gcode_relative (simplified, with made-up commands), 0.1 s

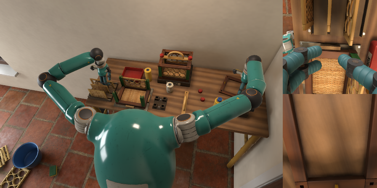R 511 -604 38, -1 0 -100, 91 -41 0, 126, tips 0 -101 126, 12 102 129, -12 102 129. L 442 252 163, 0 -1 -100, 99 -13 0, 22, tips 0 20 145, 12 -19 146, -12 -19 146. Base. Camera -303 -187 1106, 56 18 -81, 13 -98 -13

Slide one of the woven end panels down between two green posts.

T2 G91 G1 X-6.5 Y21.3 Z-2.4 A0.2 B0.0 C0.0 S22.1
